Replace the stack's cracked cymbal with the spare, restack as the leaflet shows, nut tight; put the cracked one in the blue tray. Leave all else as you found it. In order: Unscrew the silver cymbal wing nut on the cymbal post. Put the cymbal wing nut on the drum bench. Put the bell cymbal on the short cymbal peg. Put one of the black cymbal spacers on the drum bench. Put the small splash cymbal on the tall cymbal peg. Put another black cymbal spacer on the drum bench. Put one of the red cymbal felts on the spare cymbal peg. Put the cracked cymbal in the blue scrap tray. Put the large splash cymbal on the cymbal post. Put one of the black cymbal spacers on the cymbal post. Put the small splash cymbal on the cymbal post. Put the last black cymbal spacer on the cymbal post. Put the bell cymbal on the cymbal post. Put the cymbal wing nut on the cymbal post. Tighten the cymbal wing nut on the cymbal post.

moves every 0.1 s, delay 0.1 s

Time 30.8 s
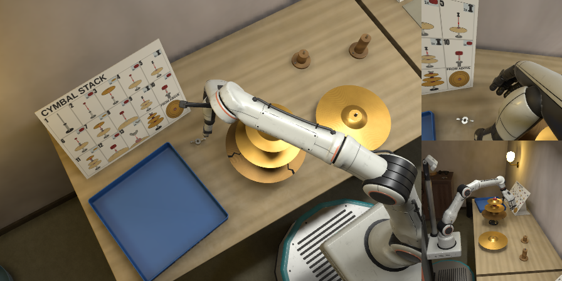C569 R497794383481596479508523597092t521512677i530625678m506626678r482626673l461631654e602730314

R524462514488511507500t500510500i500488500m500488500r500488500l500491501
R526465511488511507500t500508500i500488500m500488500r500488500l500489500
R530470509488511508500t500508500i500488500m500488500r500488500l500488500
R532474507489511508500t500508500i500488500m500488500r500488500l500489500
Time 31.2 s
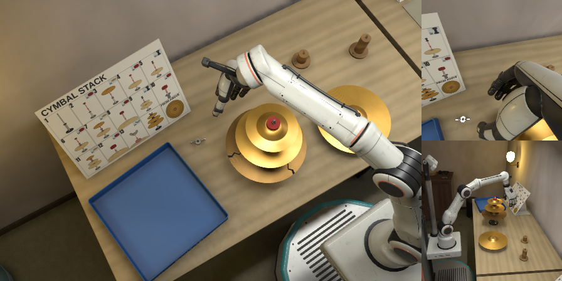C569 R506778388465588467520541589063t521525677i530609678m506610678r482610673l461616655e609728317

R535478504489511507500t500508500i500488500m500488500r500488500l500488500
R537481501488511507500t500509500i500495500m500495500r500495500l500488500
R540485499488511508500t500502500i500496500m500495500r500496500l500496500
R542488497489511507500t500503500l500497500
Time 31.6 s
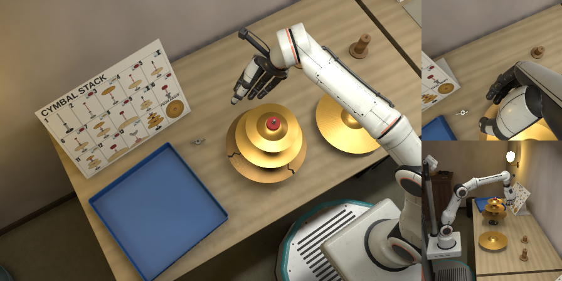C569 R520768389448576461528559576041t521535677i530597678m506598678r482598673l461601655e620723316

R545490495488511507500m500499500
R544493493488511507500t500506499i500497500m500499500
R544495492488511507500t500501500i500499500
R543495491488511507500
